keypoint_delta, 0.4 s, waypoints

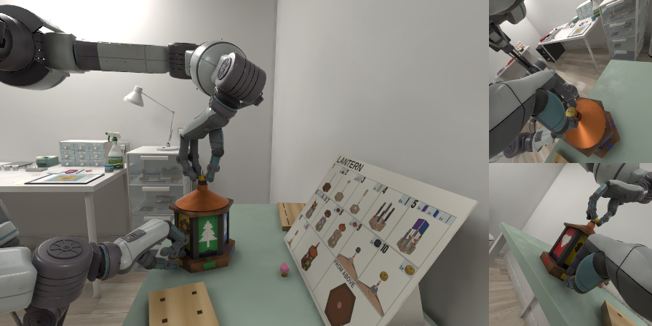R -156 340 579, 44 74 51, 48 -67 57, 0, tips 21 44 153, 24 72 155, 9 54 93. L -104 148 648, 0 100 -1, 90 0 -44, 19, tips 22 -36 153, 34 -76 155, 8 -75 154. Base. Camera 371, 0 18 98, 100 -2 0

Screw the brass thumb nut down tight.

R501503500498501499499502499t500500500i500495499m500500500 L500500500506500501498500504t500501500i500498500m500498500 B500500500
